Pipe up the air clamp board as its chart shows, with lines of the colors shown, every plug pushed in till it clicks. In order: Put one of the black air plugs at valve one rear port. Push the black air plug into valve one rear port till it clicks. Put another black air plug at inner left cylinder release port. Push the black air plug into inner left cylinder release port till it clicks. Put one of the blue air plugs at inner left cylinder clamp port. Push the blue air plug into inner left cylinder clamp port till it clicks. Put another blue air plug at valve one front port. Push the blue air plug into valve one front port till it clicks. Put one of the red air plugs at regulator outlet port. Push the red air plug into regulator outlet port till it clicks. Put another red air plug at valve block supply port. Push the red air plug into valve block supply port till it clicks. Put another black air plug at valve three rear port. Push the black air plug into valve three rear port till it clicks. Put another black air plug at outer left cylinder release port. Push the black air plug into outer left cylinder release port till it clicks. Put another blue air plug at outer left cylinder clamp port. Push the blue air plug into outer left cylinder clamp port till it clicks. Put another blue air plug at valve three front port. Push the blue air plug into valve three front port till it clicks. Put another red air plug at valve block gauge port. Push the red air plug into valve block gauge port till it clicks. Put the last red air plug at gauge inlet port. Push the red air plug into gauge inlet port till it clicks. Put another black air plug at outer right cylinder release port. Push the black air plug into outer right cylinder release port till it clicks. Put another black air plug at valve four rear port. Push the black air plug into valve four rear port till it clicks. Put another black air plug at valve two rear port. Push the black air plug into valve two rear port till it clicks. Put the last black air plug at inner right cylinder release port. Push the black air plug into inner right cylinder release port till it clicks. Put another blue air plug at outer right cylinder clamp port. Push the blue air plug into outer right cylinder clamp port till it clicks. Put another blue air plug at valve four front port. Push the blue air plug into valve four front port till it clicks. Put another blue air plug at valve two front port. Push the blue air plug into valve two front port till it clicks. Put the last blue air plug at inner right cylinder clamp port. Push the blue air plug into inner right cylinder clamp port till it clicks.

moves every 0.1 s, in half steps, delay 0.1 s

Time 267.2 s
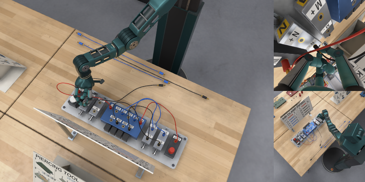C564 R437788373488572432488431429017t500529604i509505652m491505652e496736437

hold
Rt500501502
R504512501t500500501
R504506501
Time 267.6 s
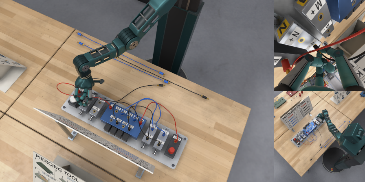C564 R437788373488572432488431429017t500530606i509505652m491505652e496736437

R502500501
R502494501
hold
R502496499
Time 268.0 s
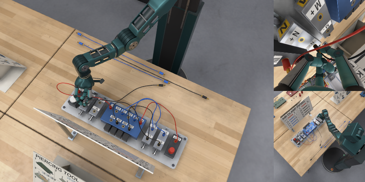C564 R438787373489573433487432428017t500529606i509505652m491505652e496736437

hold
hold
Ri505503500m496502499
Ri508504499m492504499
hold
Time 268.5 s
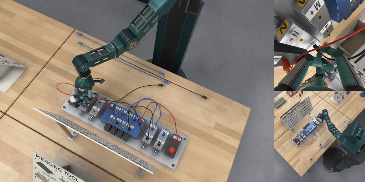C564 R438787373489573433487432428021t500529607i512507652m488507651e496736437

Rt500500498i507504501m491505500
Rt500500497i503502501m496502501
Ri501500501m499501501
Rm501499501
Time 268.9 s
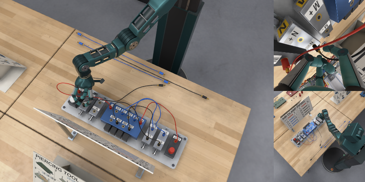C564 R438787373489573433487432428030t500529604i517510653m482510652e496736437

Rt500500501
hold
Rt500500502
Rt500500502
hold
R501498502
R501486511
R503472519
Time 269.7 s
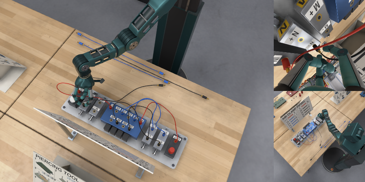C564 R438786374489573433487432428030t500530606i517510653m482510652e496737438

R504466524
R504468522
R503480513
R501494504
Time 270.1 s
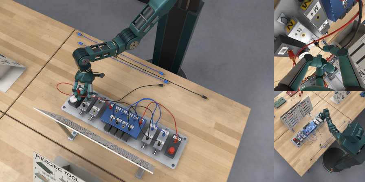C564 R439780378489573433487432428030t500529607i517510653m482510652e497739440

hold
hold
R500498500
R500490500e500492500
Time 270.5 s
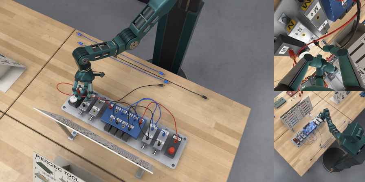C564 R439780378489573433487432428030t500530606i517510653m482510652e496739440

R500478500e500478500
R500464500e500464500
R500452500e500458500
R500448500e498458499
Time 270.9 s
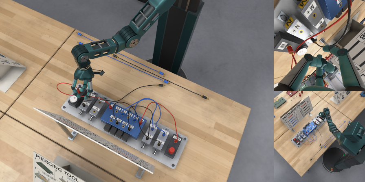C564 R439772378489573433487432428030t500529606i517510653m482510652e496732440

R500456500e500460500
R500462500e502460501
R500460500e500460500
R500462500e500462500
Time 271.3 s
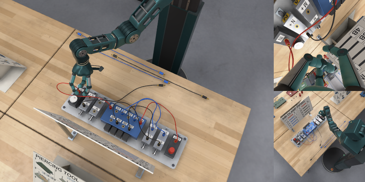C564 R439763378489573433487432428030t500529606i517510653m482510652e496724440

R500462500e502462501
R502462501e502460501
R502460501e502458501
R500466500e502458501
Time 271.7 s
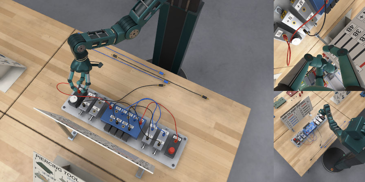C564 R439754378489573433487432428030t500530606i517510653m482510652e496715440

R500480500e502468501
hold
hold
hold
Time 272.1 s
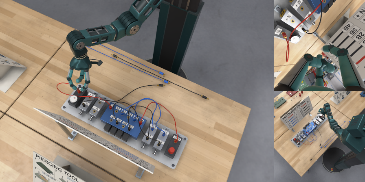C564 R439752378489573433487432428030t500529607i517510653m482510652e497711440

hold
hold
R515502500496498501500
R533506501492498500500
R562516500484500500500
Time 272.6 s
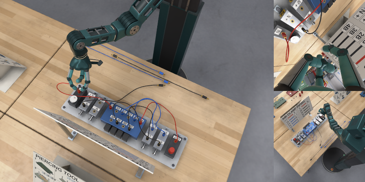C564 R441752378489572431488431429030t500530606i517510653m482510652e499714442

R587522501477500500500
R607526502471500500500
R617526503469500500500
R619526504469500500500
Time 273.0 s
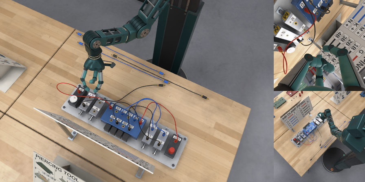C564 R460757378489559420488419442030t500529606i517510653m482510652e518730453

R617524505469500500500
R612522506471500500500
R600520507475500499500
R574514504482500499500
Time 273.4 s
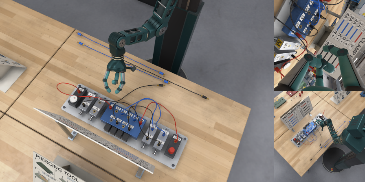C564 R484761379488541410488409460030t500530606i517510653m482510652e539739467

R545508502488500499500
R518504501
R504502501
hold
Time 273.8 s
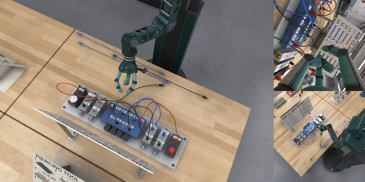C564 R493762379488534407487406467030t500529606i517510653m482510652e544740471

hold
B500500499
B500500495
B500500487
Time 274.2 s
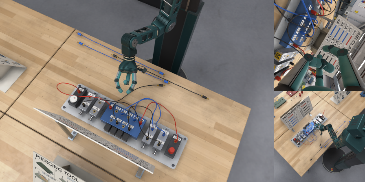C564 R492762379488535407487407467030t500529607i517510653m482510652e544740471

B500500477
B500500467
B500500458
R498500501 B500500450
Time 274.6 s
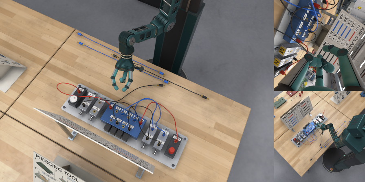C564 R484763385481535408485407468030t500530606i517510653m482510652e542740473

B500500443
B500500436
B500500430
B500500426
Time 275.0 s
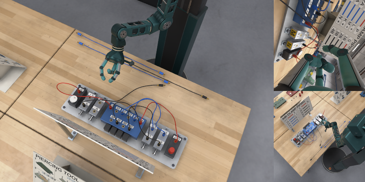C564 R466763400465535413479407471030t500529607i517510653m482510652e538740476

B500500422
B500500419
R499500502 B500500417
B500500416
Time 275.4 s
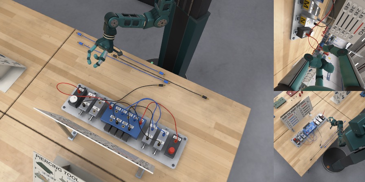C564 R446763424446535423473407477030t500530606i517510653m482510652e535740481

B500500417
B500500419
B500500423
B500500426
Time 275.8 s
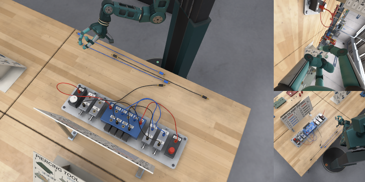C564 R433763454429535439468407484030t500529606i517510653m482510652e532740488

B500500432
R501500498 B500500438
B500500445
B500500452
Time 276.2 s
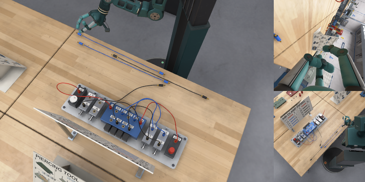C564 R427763479418535454466407490030t500530606i517510653m482510652e532740493

B500500461
R501498498 B500500470
B500500480
R501500498 B500500489
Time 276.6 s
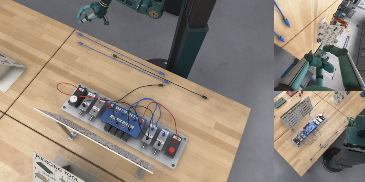C564 R426762494414535463465407494030t500529606i517510653m482510652e532740495

hold
R499500498
hold
R500500500
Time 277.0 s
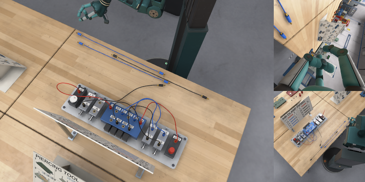C564 R426762495413535464465407495030t500529607i517510653m482510652e532740496

hold
hold
hold
R509504490499500496500
R521510475497502489500
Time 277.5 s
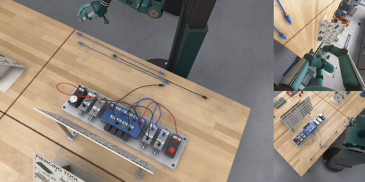C564 R427763494414536464464407495030t500530606i517510653m482510652e532740495

R541516455495504480500
R561522438493504471500
R574528425491506466500
R580530420490506462500
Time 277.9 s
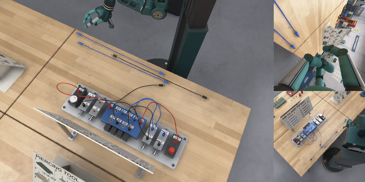C564 R439768482421550465447415501030t500529606i517510653m482510652e539740493

R582530419490506460500
R583530417492506461500
R583530417492504461500
R584528419492504461500
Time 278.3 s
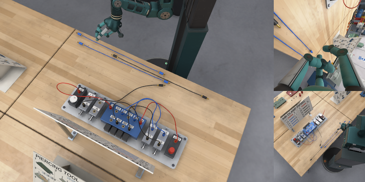C564 R457775464436569466425434509030t500529606i517510653m482510652e544740494

R584526419494506461500
R584526419495506459500
R586526420495504459500
R586526420497504458500
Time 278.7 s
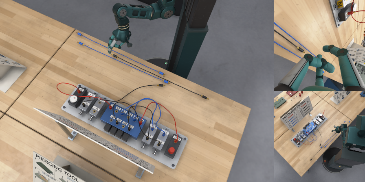C564 R476781448456583466410459515030t500529606i517510653m482510652e544740496

R586524420500502456500
R588524420502502455500
R590522423504500454500
R593520424507498450500
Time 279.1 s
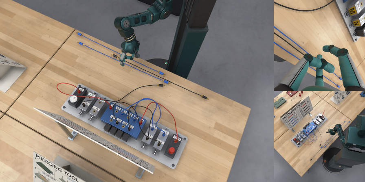C564 R496786431484594470402488516030t500529607i517510653m482510652e539740493

R594518428508494446500
R596518431511490443500
R596522437516486440500
R594526445516482440500
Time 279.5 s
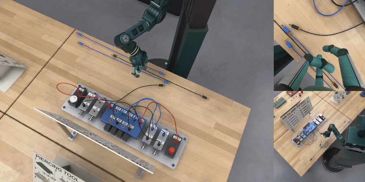C564 R518791418524595481404526510030t500530606i517510653m482510652e529739482

R584528459515480446500
R571528470513482454500
R555522480510486463500
R540514490507490473500
